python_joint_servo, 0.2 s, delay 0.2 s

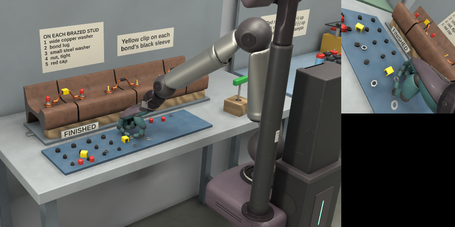R joints -43 13 -18 116 22 16 -23, 465 229 807, 0 0 -100, 87 50 0, 6, tips 17 29 107, 19 57 108, 7 44 65, -10 41 59, -21 41 53. Torso joints 471. Base. Camera -711 1003 1539, 71 -57 -41, -61 -79 4
arm.servo_j([-0.755, 0.223, -0.319, 2.018, 0.388, 0.282, -0.396])
arm.gripper.move(0.006)
arm.move_thumb(0.017, 0.029, 0.107)
arm.move_index(0.019, 0.057, 0.108)
arm.move_middle(0.007, 0.044, 0.065)
arm.move_ring(-0.010, 0.041, 0.059)
arm.move_little(-0.021, 0.041, 0.053)
torso.move(0.471)
base.move(0.000, 0.000, 0.000)

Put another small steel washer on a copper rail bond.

arm.servo_j([-0.742, 0.141, -0.383, 1.913, 0.313, 0.471, -0.377])
arm.gripper.move(0.000)
arm.move_thumb(0.018, 0.032, 0.105)
arm.move_index(0.020, 0.051, 0.106)
arm.move_middle(0.007, 0.045, 0.065)
arm.move_ring(-0.011, 0.042, 0.058)
